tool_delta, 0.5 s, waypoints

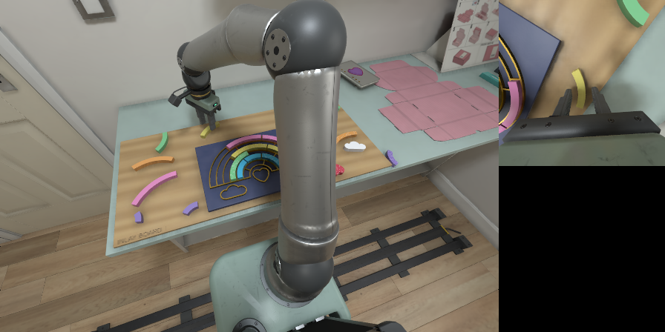R -147 488 522, 0 100 0, -80 0 60, 38. Base. Head -17 55. Camera 1333, 0 82 57, 100 0 0

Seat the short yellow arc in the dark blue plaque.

R498501512500500500500 B500500500 E499500
